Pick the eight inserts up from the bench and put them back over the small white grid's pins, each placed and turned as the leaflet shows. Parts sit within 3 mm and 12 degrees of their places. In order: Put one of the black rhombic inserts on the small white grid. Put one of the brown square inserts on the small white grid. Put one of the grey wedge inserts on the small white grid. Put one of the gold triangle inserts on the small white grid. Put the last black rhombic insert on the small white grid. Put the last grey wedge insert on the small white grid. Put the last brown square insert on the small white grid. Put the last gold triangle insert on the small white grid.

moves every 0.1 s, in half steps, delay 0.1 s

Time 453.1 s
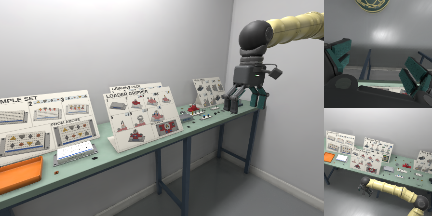C516 R568541372500600501407500464112e677466420

hold
Re502482489
R500500498e505456471
Re504438456
Re505436450
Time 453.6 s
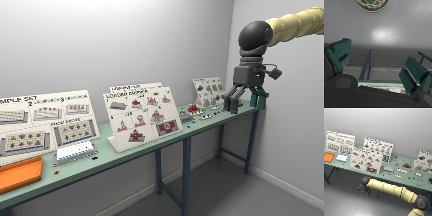C516 R568541372500600501407500464112e677461417

Re502438449
Re500442449
Re498442445
R500500498e497446443
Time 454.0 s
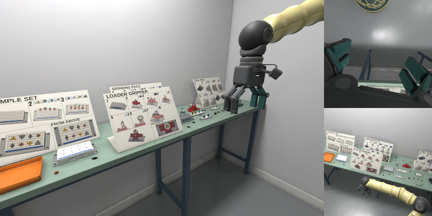C516 R569541372500600501407500464112e678448406

Re497448442
Re495452440
Re493454440
Re490458439
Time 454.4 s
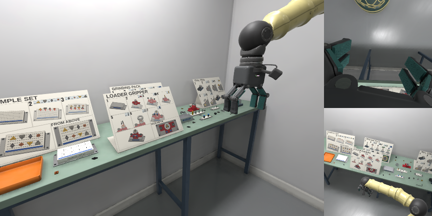C516 R569541372500600501407500464112e676434390

Re490460437
R498500498e488464437
Re488470445
R500500500
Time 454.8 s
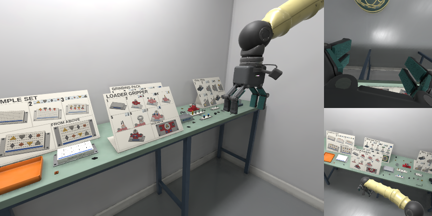C516 R568541372500600501407500464112e674428380

hold
hold
hold
hold
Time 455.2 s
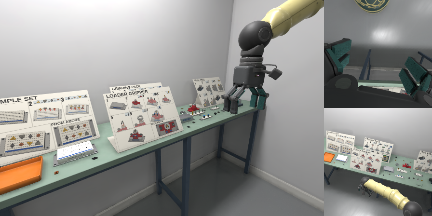C516 R569541372500600501407500464112e674426377

hold
B500500504
B500500513
B500500523
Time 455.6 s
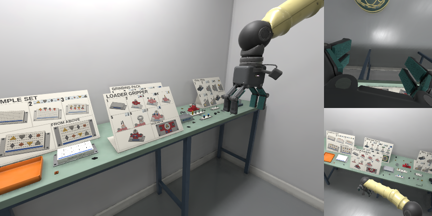C516 R568541372500600501407500464112e673426377

B500500532
R498500498 B500500541
B500500550
B499500557
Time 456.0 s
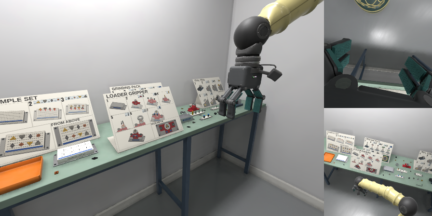C516 R558540361500600501411500454112e664426377

R498500498 B499500564
B500500570
R500500498 B500500574
B499500577
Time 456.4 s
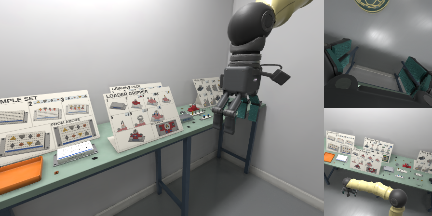C516 R542541334500600501424500435112e640426374

B499500580
B500500582
R500500500500498500500 B500500582
B499500579
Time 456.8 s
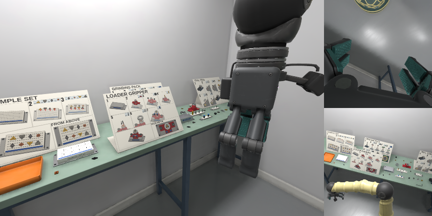C516 R533541302500600501442501418112e618426365

B499500577
B500500573
B500500569
B500500563
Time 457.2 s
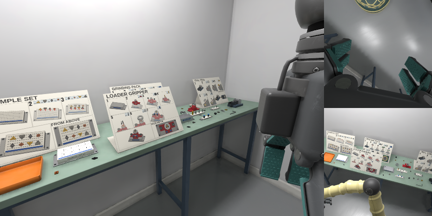C516 R531541272500600501462501407112e600426352

B500500555
B499500547
R500500502 B499500539
B500500530
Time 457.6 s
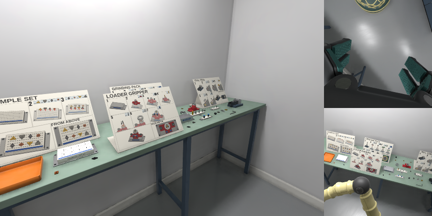C516 R533541253499600501476501403112e590426342

B500500520
R498500502500502500500 B500500510
B503500501
B510500493
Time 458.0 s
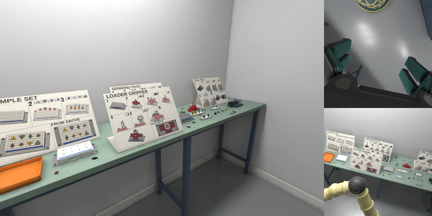C516 R534540248499600501479501402112e587426339

B519500486
B528500479
R496502503 B537499473
B546499467
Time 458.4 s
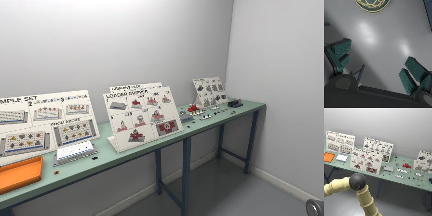C516 R521541258499600501473501404112e579426346

B552498463
R496500503 B558498458
B563497457
B567497454
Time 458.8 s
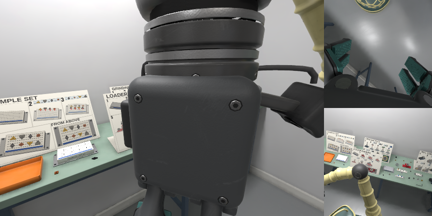C516 R499540279499600501464501407112e569426358

B569497453
B570497452
B569497453
B566497455
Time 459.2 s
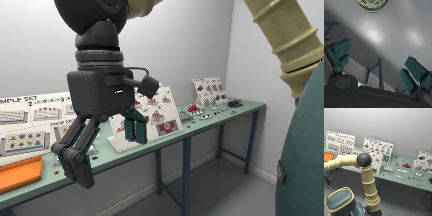C516 R472541312500600501450501413112e553426379

R502500500 B562497457
B558498461
B551498466
B544498469
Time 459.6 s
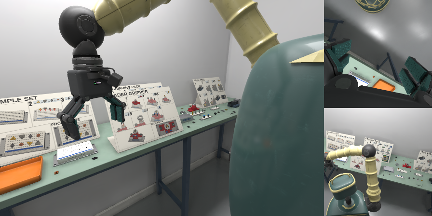C516 R451541347500600501439501421112e539426405

B536499476
B527499483
R501500494 B517499488
Re502496491 B508499495
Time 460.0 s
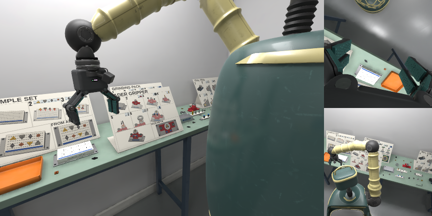C516 R444541362500600501434500425112e535426414

hold
hold
R500498500
hold
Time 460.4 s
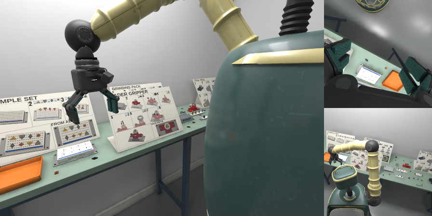C516 R444541362500600501434501425112e534426415

hold
hold
hold
hold
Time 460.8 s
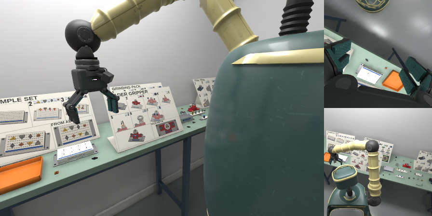C516 R444540362500600501434501425112e535426415

R496510509500512500460e492508512 B500500500
R489520518500526502460e482520526
R480536532502540502460e473532540
R474548544502552502460e465540543
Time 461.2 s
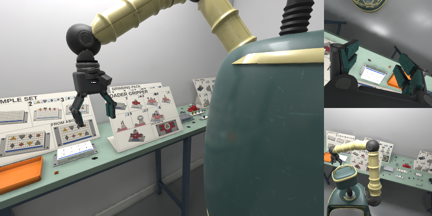C516 R442545366499600502422501438068e532430420

R470552546502560502460e468526516
R470552546504562501500e473512487
R472552544504562501500e470518493
R472554544504562501500e470520491
